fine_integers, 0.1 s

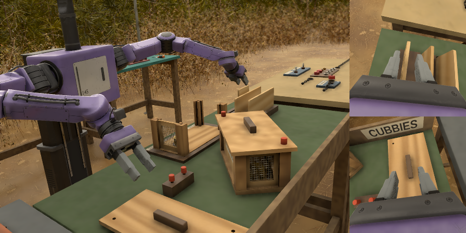R 585 -388 152, 73 -17 -67, -23 -97 1, 46. L 581 613 157, 17 70 -69, 97 -23 1, 36. Base. Camera 1011 -995 528, -44 84 -31, 89 44 -8
58523,-38828,15209,27635,-3144,12350,4625,58098,61253,15722,-19706,-15613,-8473,3602,0,0,0

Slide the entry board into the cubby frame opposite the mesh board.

58542,-38809,15206,27623,-3154,12356,4625,58292,62152,12851,-19719,-15596,-8473,3602,8,0,-1
